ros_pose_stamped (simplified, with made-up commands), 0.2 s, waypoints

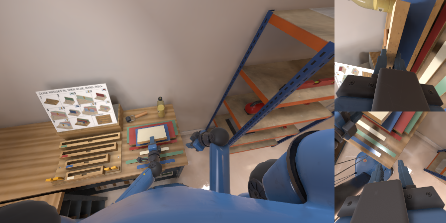R 345 -179 254, 30 30 -90, 71 -71 0, 36. L 448 39 129, 91 4 -42, -42 -1 -91, 19. Base. Camera 102 -11 918, 58 -9 -81, -15 -99 0
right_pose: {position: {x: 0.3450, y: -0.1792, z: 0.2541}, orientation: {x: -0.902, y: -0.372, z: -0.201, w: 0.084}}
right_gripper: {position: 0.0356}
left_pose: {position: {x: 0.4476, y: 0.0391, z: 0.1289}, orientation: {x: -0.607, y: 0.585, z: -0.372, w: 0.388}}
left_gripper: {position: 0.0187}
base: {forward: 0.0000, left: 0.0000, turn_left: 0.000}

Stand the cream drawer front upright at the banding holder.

right_pose: {position: {x: 0.3454, y: -0.1797, z: 0.2540}, orientation: {x: -0.906, y: -0.366, z: -0.199, w: 0.080}}
left_pose: {position: {x: 0.4627, y: 0.0401, z: 0.1549}, orientation: {x: -0.646, y: 0.623, z: -0.304, w: 0.318}}
left_gripper: {position: 0.0000}
base: {forward: 0.0000, left: 0.0001, turn_left: 0.000}
